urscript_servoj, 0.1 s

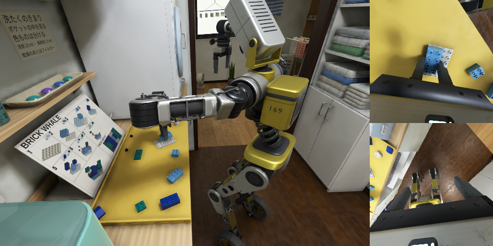R joints 132 43 -94 117 -52 98 -105, 311 -142 290, 0 0 -100, 0 -100 0, 110. L joints 109 66 -122 119 -90 74 122, 374 285 42, 0 0 -100, -95 31 0, 30. Torso joints 391. Base. Camera -214 734 571, 59 -61 -53, -74 -67 -6
servoj([2.2959, 0.7557, -1.6404, 2.0392, -0.9048, 1.7114, -1.8285]) # right
rq_move(0) # right
servoj([1.9088, 1.1476, -2.1252, 2.0717, -1.5669, 1.2901, 2.1360]) # left
rq_move(185) # left
set_torso([0.391])
set_base([0.000, 0.000, 0.0000])

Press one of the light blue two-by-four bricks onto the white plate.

servoj([1.8977, 1.1447, -2.1288, 2.0688, -1.5761, 1.2795, 2.1381]) # left
rq_move(255) # left
set_base([0.000, 0.000, -0.0004])
